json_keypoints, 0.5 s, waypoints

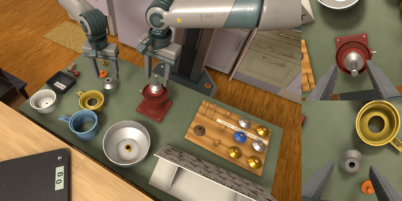R 562 -173 91, 0 0 -100, 35 -94 0, 76. L 542 65 185, 0 0 -100, 0 -100 0, 63. Base. Camera 970 275 716, -51 -28 -82, -50 87 2
{"right": {"points": [562.2, -172.9, 211.5, 545.4, -127.3, 91.6, 579.1, -217.7, 91.3]}, "left": {"points": [541.4, 65.5, 305.4, 541.7, 24.1, 185.4, 541.4, 106.7, 185.4]}, "base": [0.0, 0.0, 0.000]}

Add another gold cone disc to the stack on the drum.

{"right": {"points": [562.2, -172.6, 211.6, 545.5, -127.0, 91.8, 579.1, -217.4, 91.5]}, "left": {"points": [551.6, 168.5, 334.2, 552.0, 126.7, 214.3, 550.9, 209.3, 214.0]}, "base": [-0.1, -0.3, 0.000]}
